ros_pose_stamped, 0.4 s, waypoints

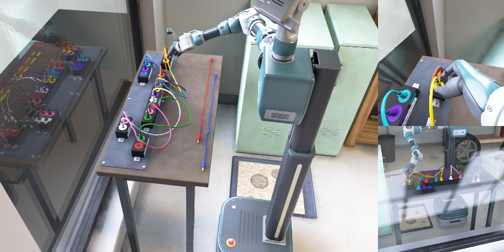R 586 -560 72, 61 6 -79, -1 -100 -8, 2, tips 15 34 125, 16 58 126, 7 45 62, -10 43 56, -22 42 50. Base. Camera 196 1061 1120, 12 -72 -69, -99 -16 0
pose: {position: {x: 0.5856, y: -0.5601, z: 0.0721}, orientation: {x: -0.946, y: 0.016, z: -0.323, w: 0.037}}
gripper: {position: 0.0022}
thumb: {thumb_x: 0.0151, thumb_y: 0.0345, thumb_z: 0.1245}
index: {index_x: 0.0159, index_y: 0.0582, index_z: 0.1259}
middle: {middle_x: 0.0069, middle_y: 0.0452, middle_z: 0.0622}
ring: {ring_x: -0.0104, ring_y: 0.0427, ring_z: 0.0557}
little: {little_x: -0.0221, little_y: 0.0421, little_z: 0.0505}
base: {forward: 0.0000, left: 0.0000, turn_left: 0.000}

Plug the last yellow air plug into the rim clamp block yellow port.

pose: {position: {x: 0.5854, y: -0.5594, z: 0.0662}, orientation: {x: -0.946, y: 0.016, z: -0.322, w: 0.037}}
gripper: {position: 0.0000}
thumb: {thumb_x: 0.0174, thumb_y: 0.0536, thumb_z: 0.1175}
index: {index_x: 0.0190, index_y: 0.0401, index_z: 0.1188}
middle: {middle_x: 0.0068, middle_y: 0.0452, middle_z: 0.0622}
ring: {ring_x: -0.0102, ring_y: 0.0423, ring_z: 0.0560}
little: {little_x: -0.0217, little_y: 0.0421, little_z: 0.0504}
base: {forward: 0.0000, left: 0.0000, turn_left: -0.001}
